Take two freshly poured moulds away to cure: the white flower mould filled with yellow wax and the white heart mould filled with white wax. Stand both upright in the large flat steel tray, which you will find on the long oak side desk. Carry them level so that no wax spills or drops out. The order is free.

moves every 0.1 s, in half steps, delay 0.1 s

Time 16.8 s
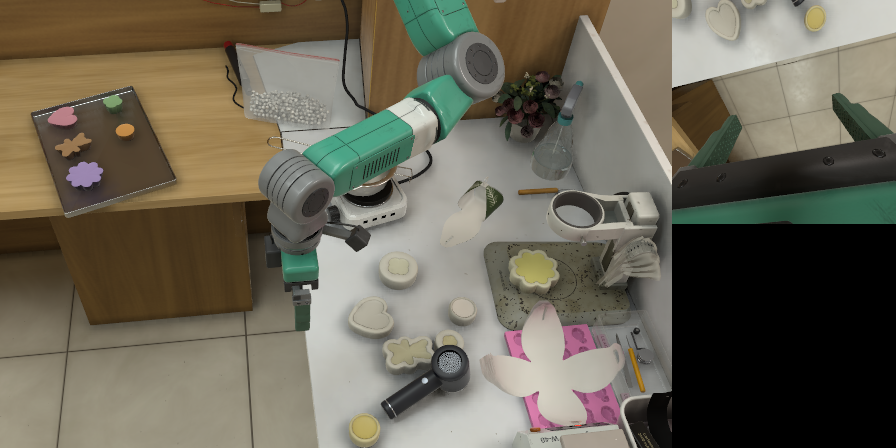C550 R495741418500600500513500401110e554687481

hold
R501500498
R506500492496502502500e500508507
R514500481492504504500e499518519
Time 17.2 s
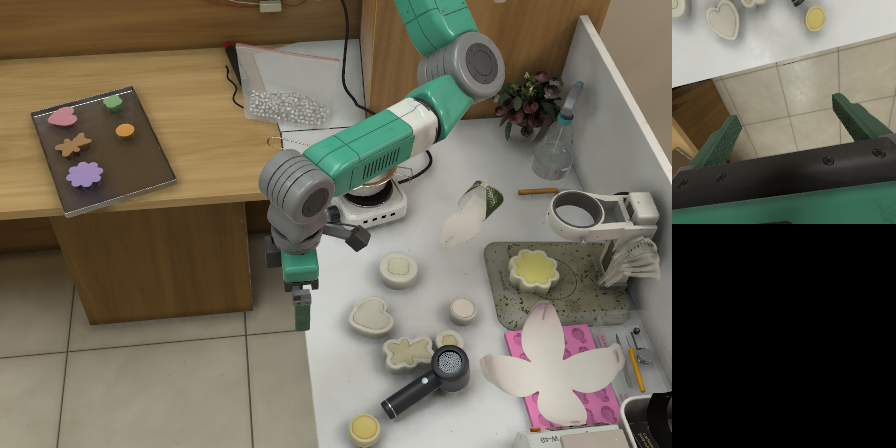C550 R495741418500600500513500401110e554686481

R527502470485506507500e495530534
R546502457481506506500e493540547
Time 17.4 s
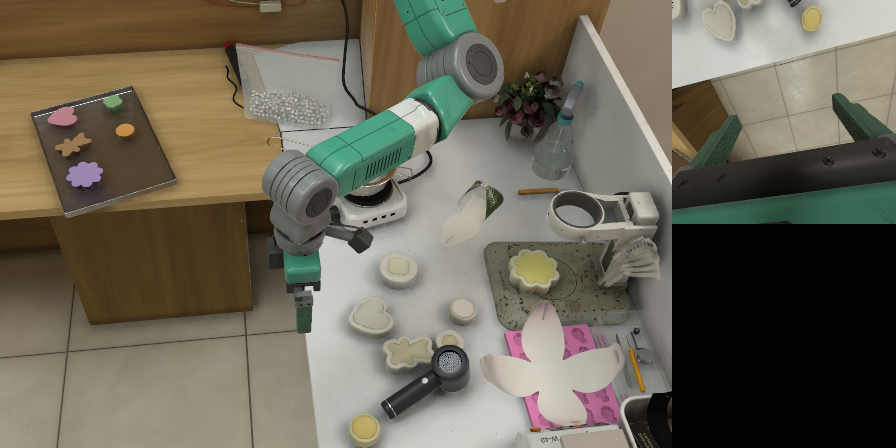C550 R496741417499600498512498401110e554688483

R568504451475506504500e486550559
R596508446470506500500e480558572
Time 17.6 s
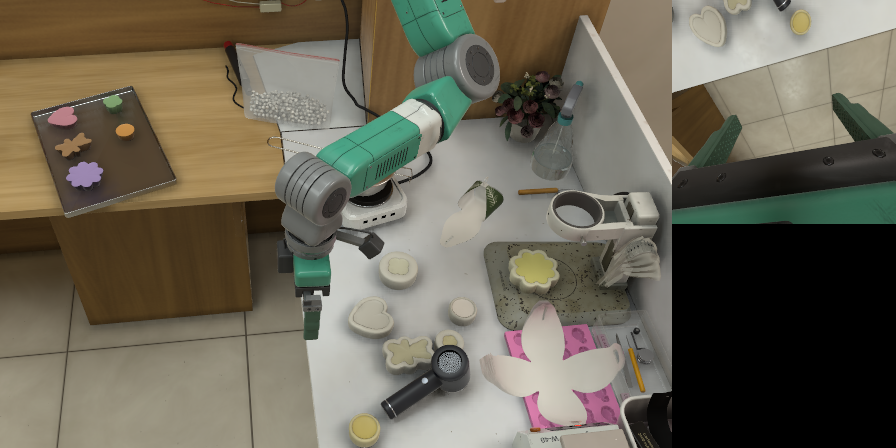C550 R500741413496600492510493401110e553691487

R629512453468506494500e469564584
R654518466468502486500e455566589
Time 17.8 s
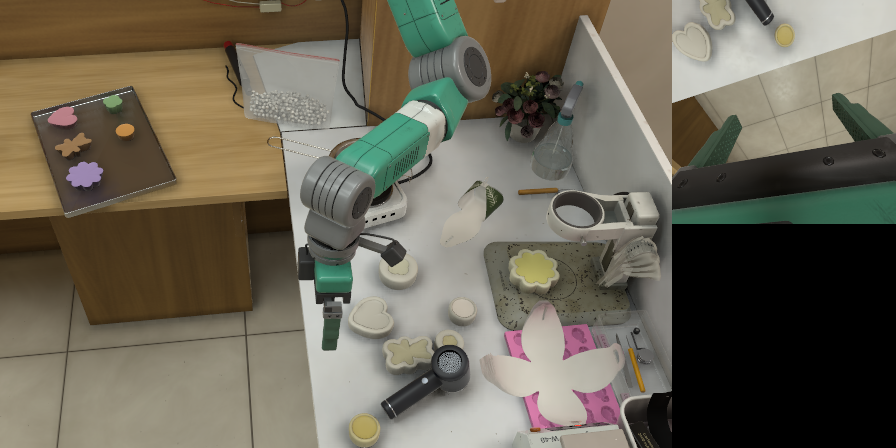C550 R508742408495598483508484402110e552697493

R675528487471498479500e440566592
R687538512474494471500e426562592
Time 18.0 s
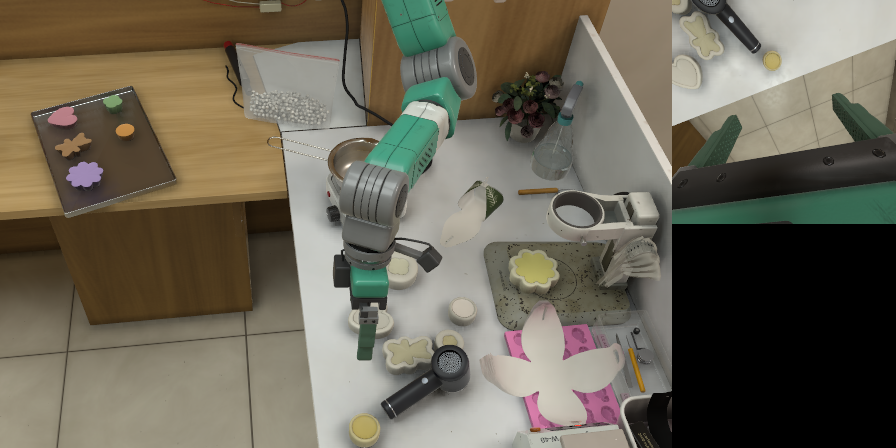C550 R526744403499596471505471404110e545706505

R691548543480490466500e411556589
R686558574488488462500e398548582
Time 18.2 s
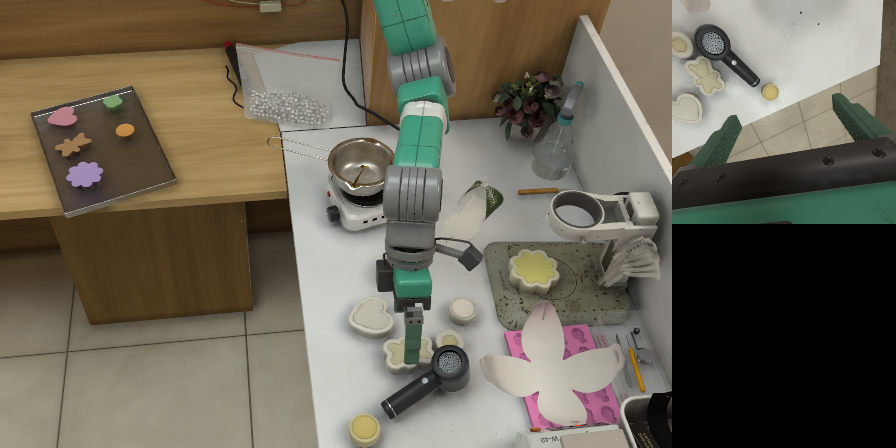C550 R539746404505593465504465407110e542708509

R677568607496488458500e388538576
R658576637507488456500
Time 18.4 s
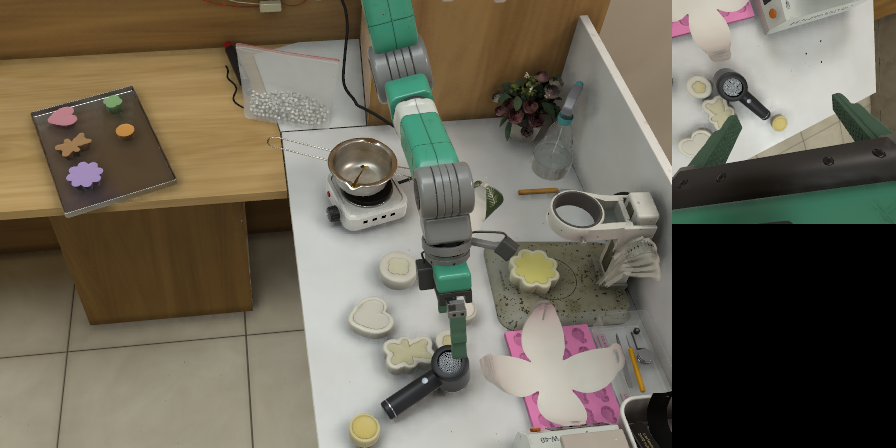C550 R561753412520590461503459409110e528715521

R633578664519490457500
R605576678529492460500
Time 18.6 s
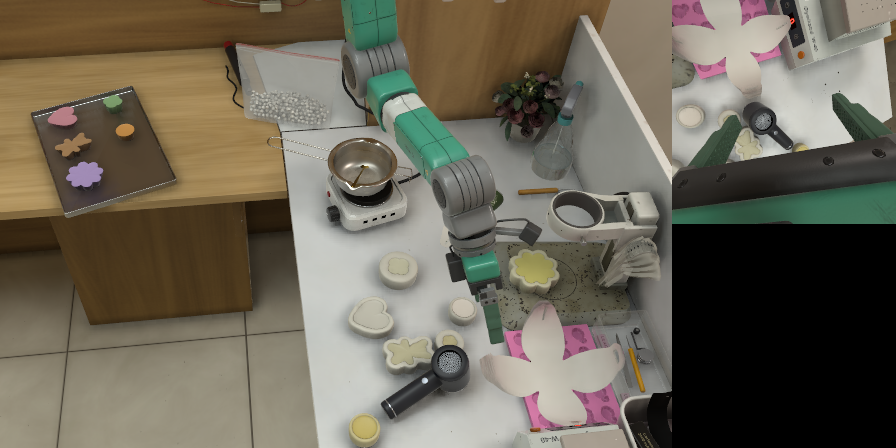C550 R576760426534587464500462408110e517717526

R577572682536496464500e396498538
R551566675538498471500e409494530
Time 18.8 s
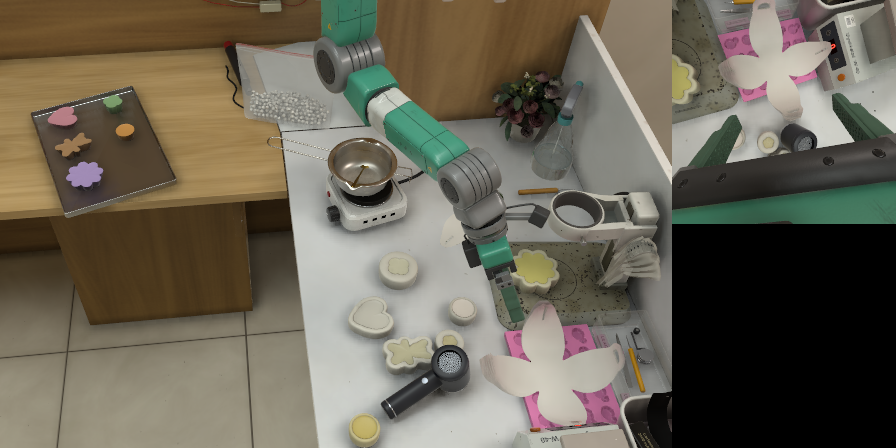C550 R586768443545585473498471404110e506717530

R530556660538500478500e421490524
R514544634533500485500e433490513
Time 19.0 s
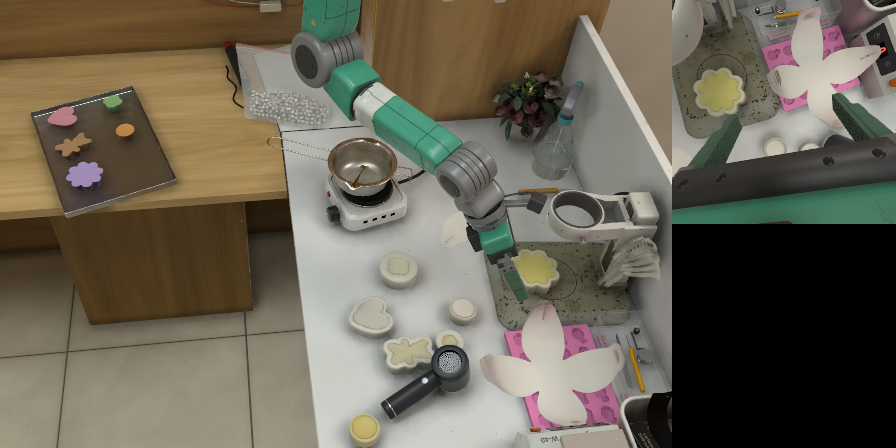C550 R589772455550584481496480402110e503716531

R505530602528500488500
R502518566517500493500
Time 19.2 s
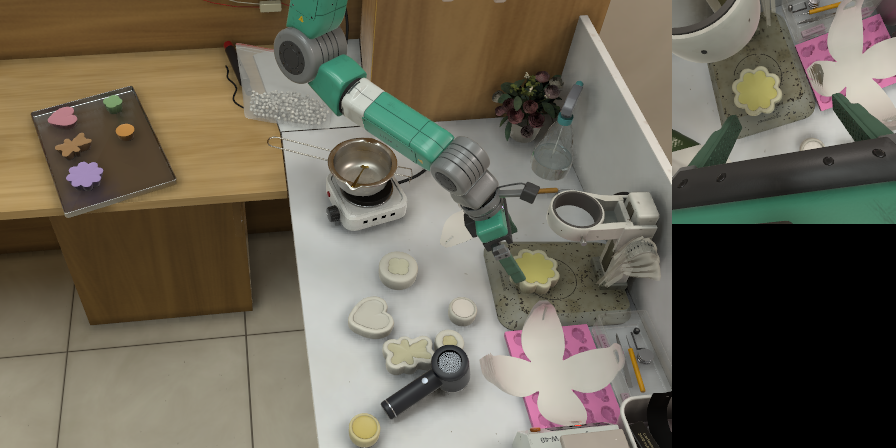C550 R591777469555583490495492400110e496715533

R501508533
R500502510504500498500
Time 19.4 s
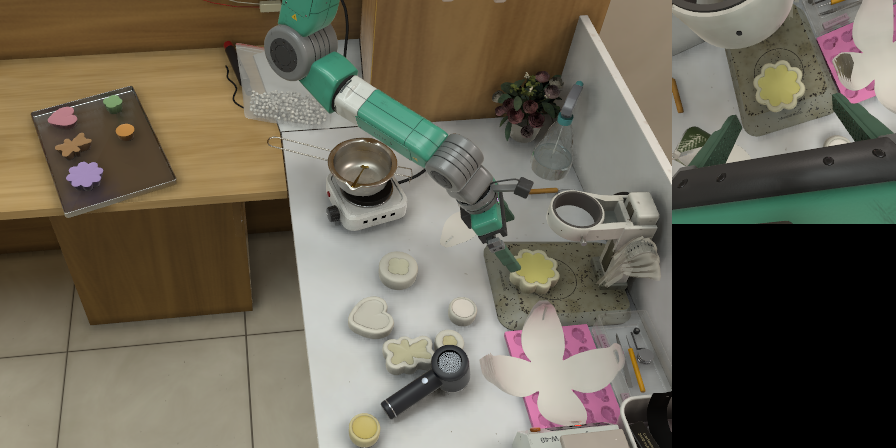C550 R591779476557582496495499400110e492715533

hold
hold
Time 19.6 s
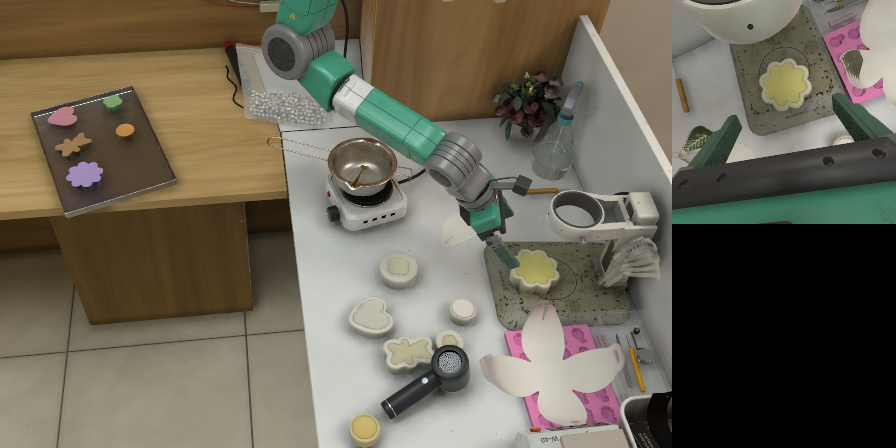C550 R591779478557582497494500400110e492714534

hold
R506510499
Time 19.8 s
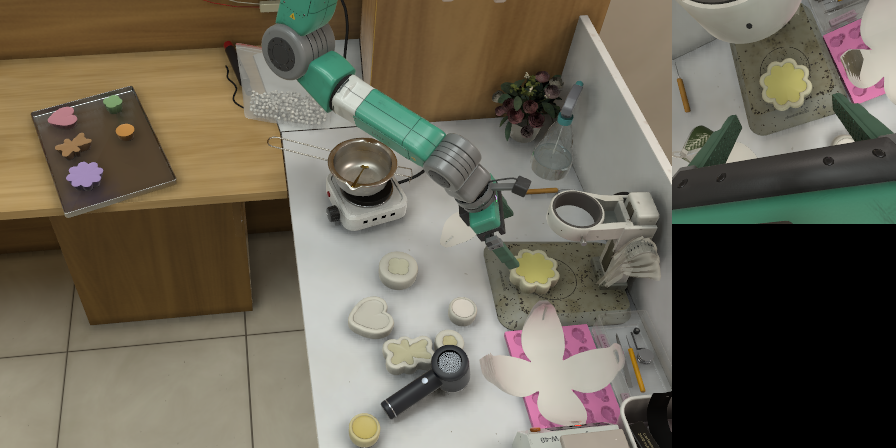C550 R591779478557582497495500400110e492714534

R514520498
R527536497
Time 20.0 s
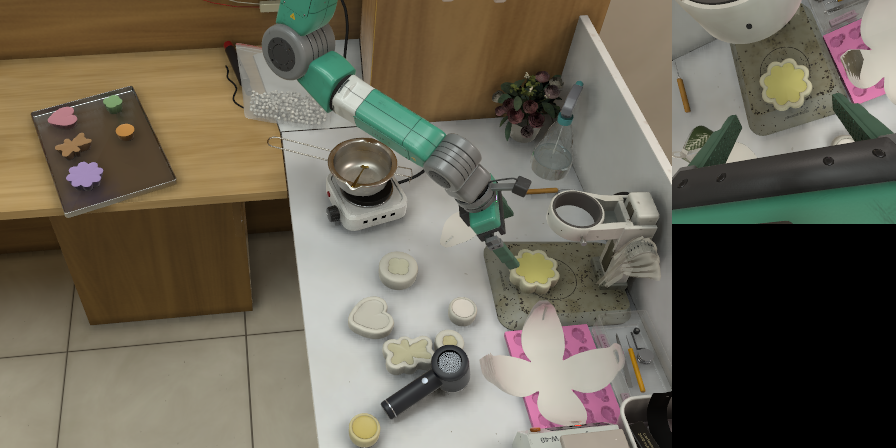C550 R591780477557582497495500400110e493715533

R535548496
R542560496
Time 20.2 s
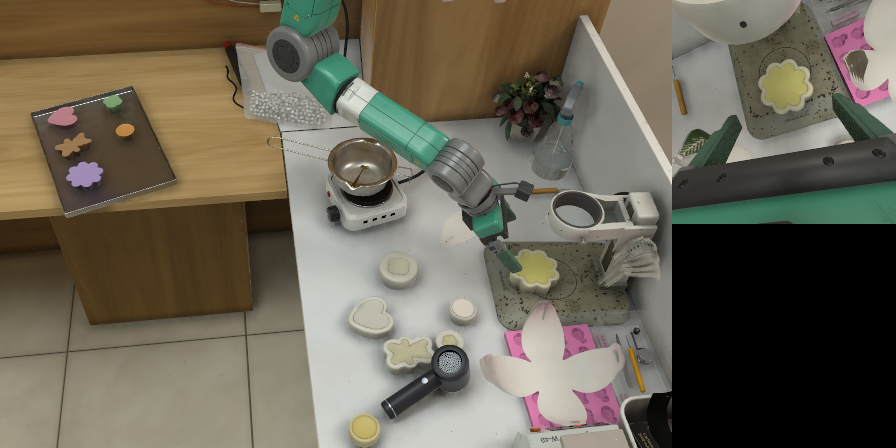C550 R594784477557582497495500400110e497716532

R545564496
R544564497
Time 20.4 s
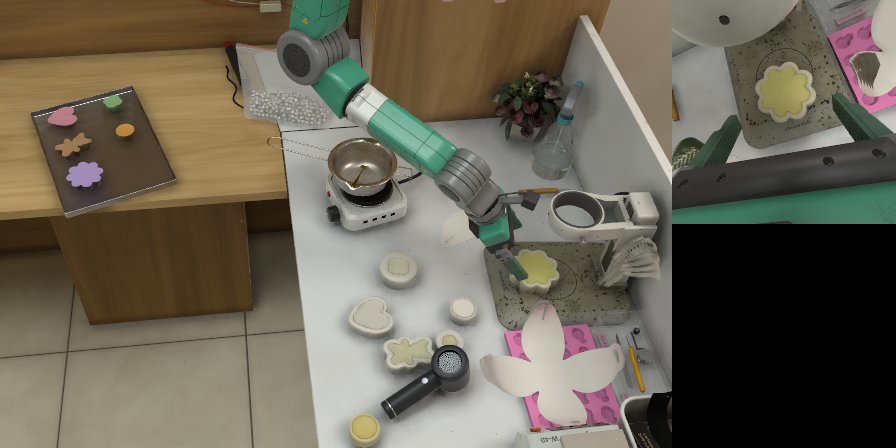C550 R597788477558582497495500400110e500716532

R541556498
R531544498
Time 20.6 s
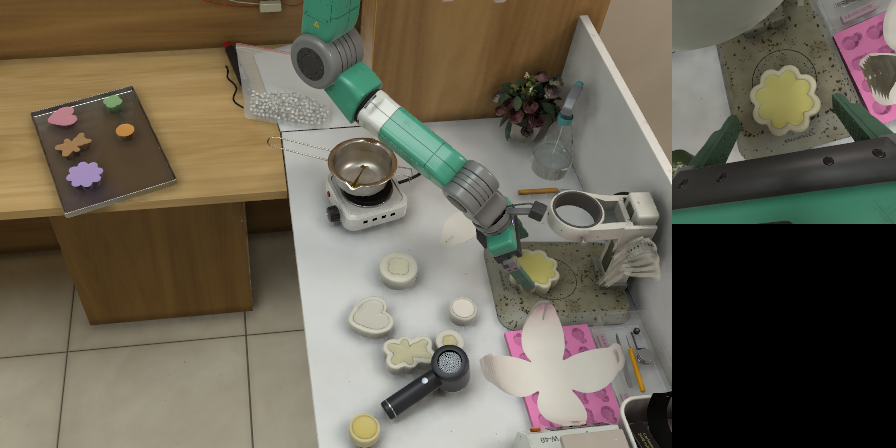C550 R603796476558582497495501400110e509717530

R521530498
R510516500
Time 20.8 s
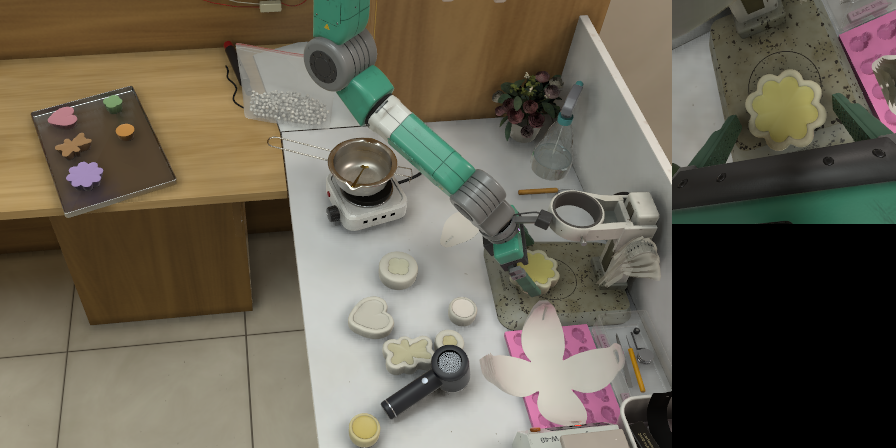C550 R605800476558582497495501400110e511717530

hold
hold
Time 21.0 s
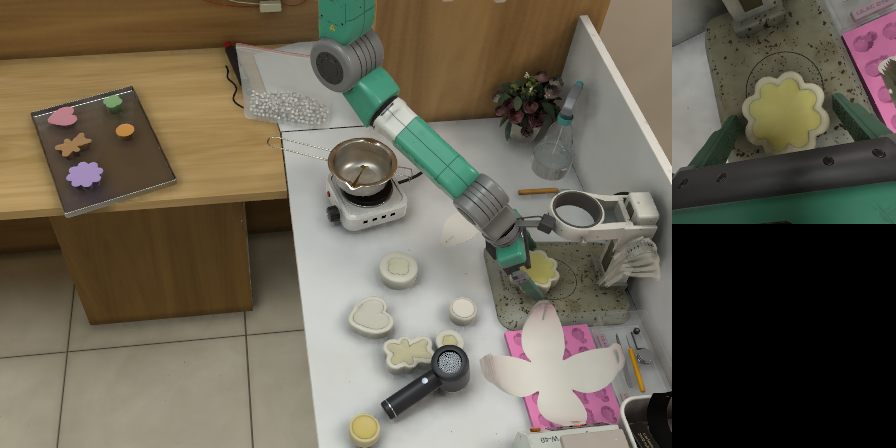C550 R606801476558582497495500400110e513717529

R498500499499500502477
hold
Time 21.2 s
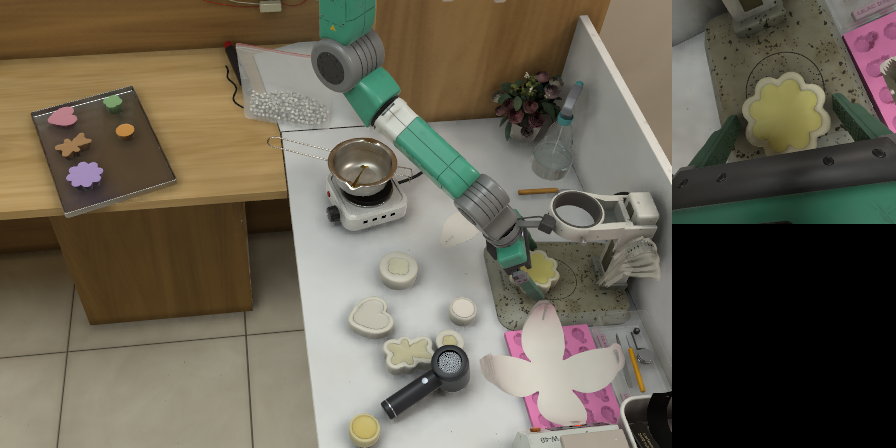C550 R607802476557582497495500400110e514717529

R500500500
hold
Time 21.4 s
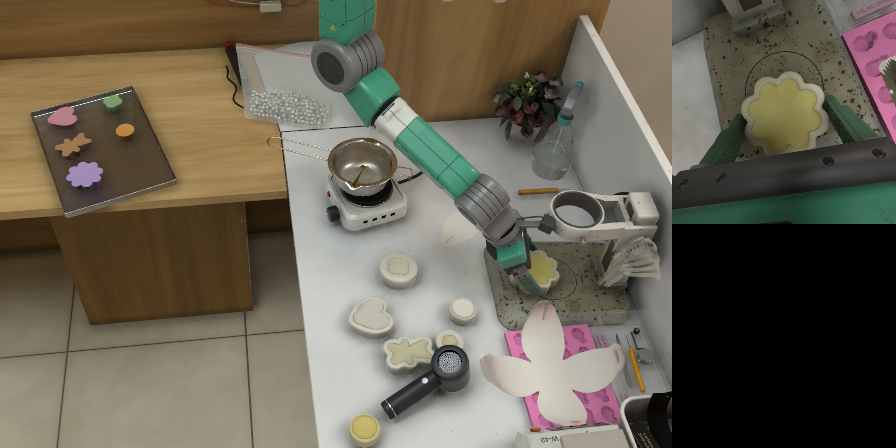C550 R606802476557582497495500400091e514717529

hold
R500500500500500500495
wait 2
R497492500
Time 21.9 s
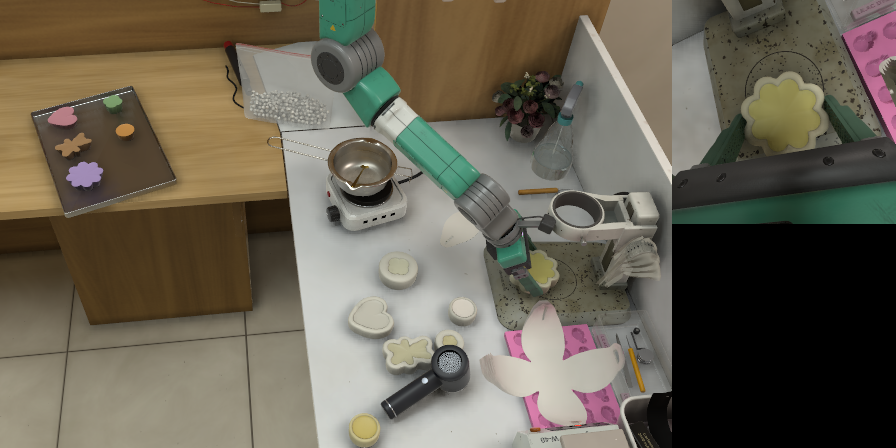C550 R606802476557582497495500400091e514717529

R492482501
R482466501
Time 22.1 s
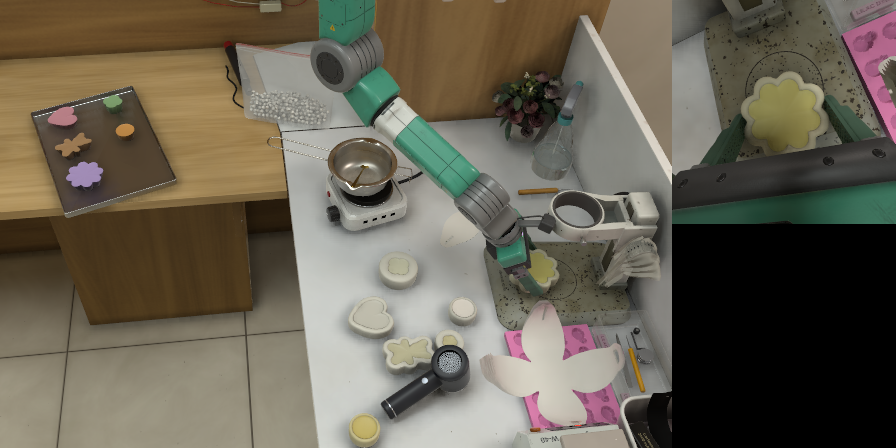C550 R606800476557582497495500400091e512717530

R474454501
R462440502
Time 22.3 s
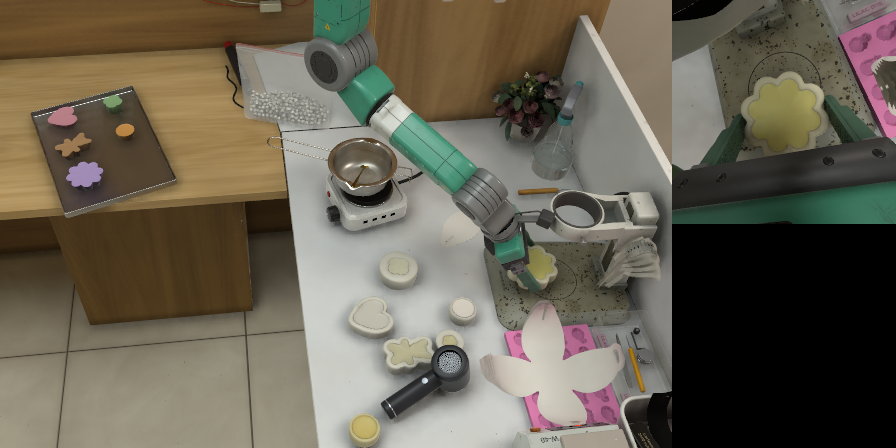C550 R603796476557582497495500400091e508717530

R452430502
R444424502
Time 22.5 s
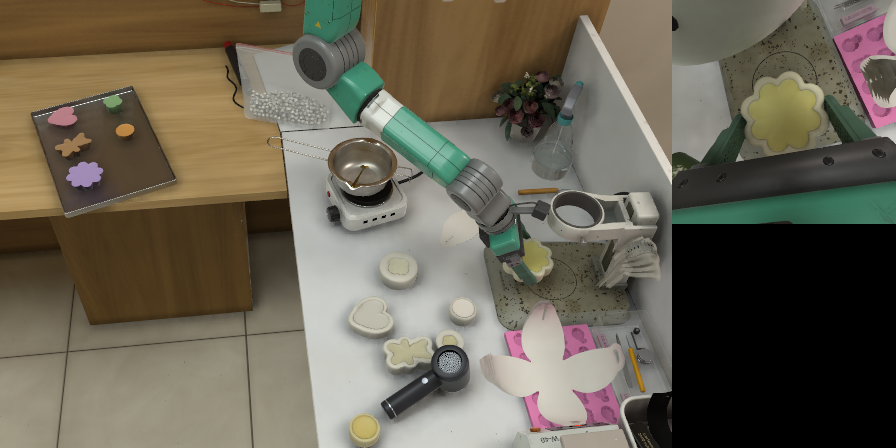C550 R599790477557582497494500400091e502716532

R446426503
R453434503
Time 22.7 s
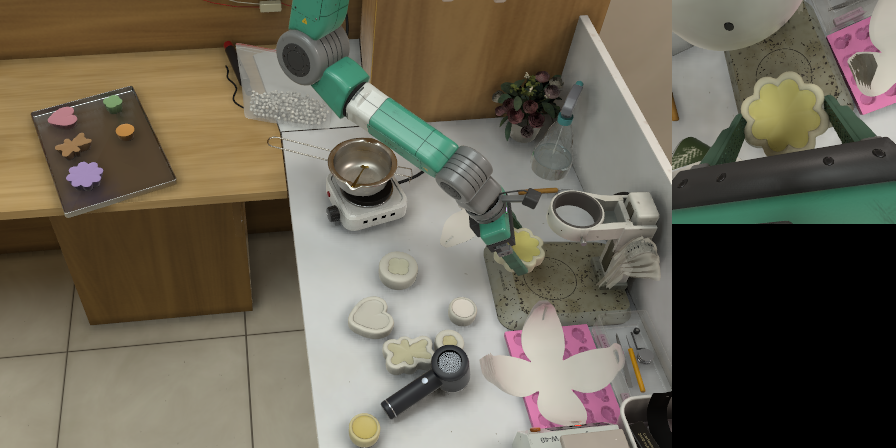C550 R595784477557582497494500400091e498716532

R460448501
R471462499
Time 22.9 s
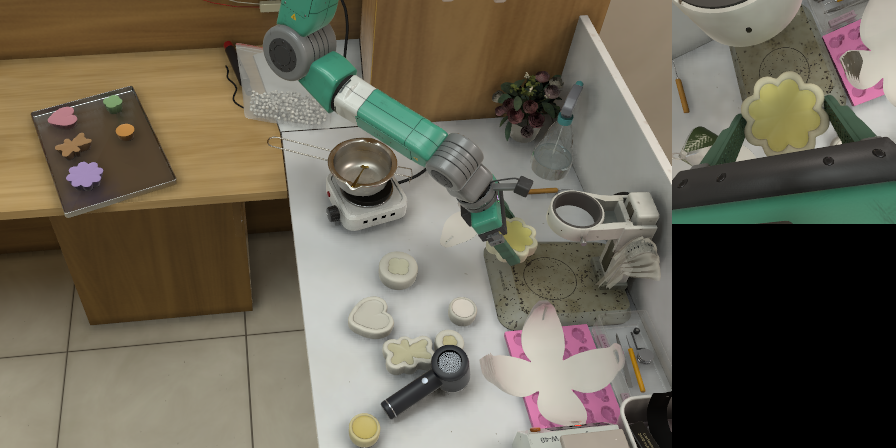C550 R590778477557582497495500400091e492715533

R481472499
R492486501
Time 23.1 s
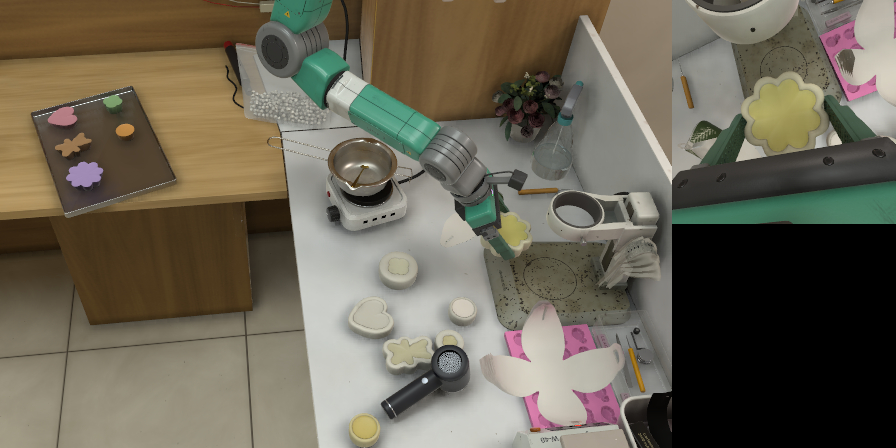C550 R588775477557582497495500400091e489714534

R497494500
hold
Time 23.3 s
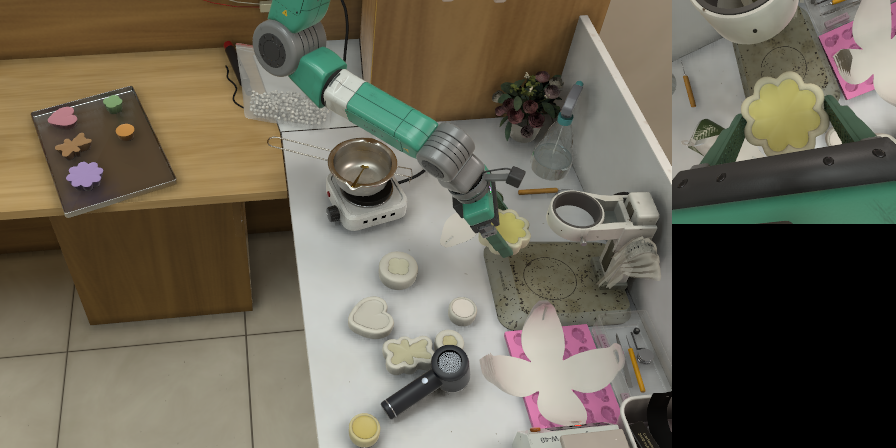C550 R587774477557582497495500400091e488713534

hold
B498500500
B492500500
B482500500
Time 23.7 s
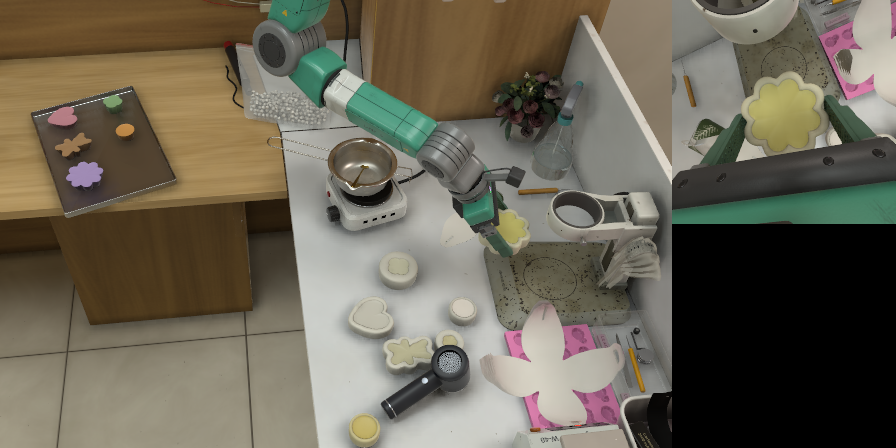C550 R587773477557582497495500400091e488713534

B472500500
B463500500
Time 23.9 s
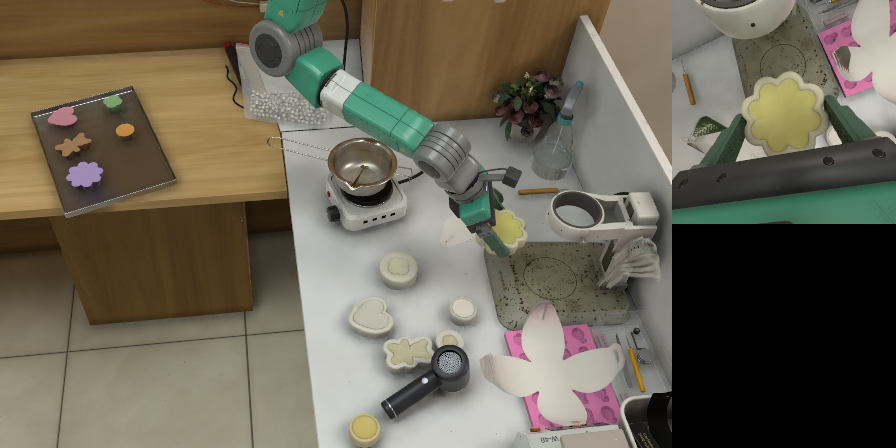C550 R583773477557582497495500400091e482713533

B455500501
B447500501
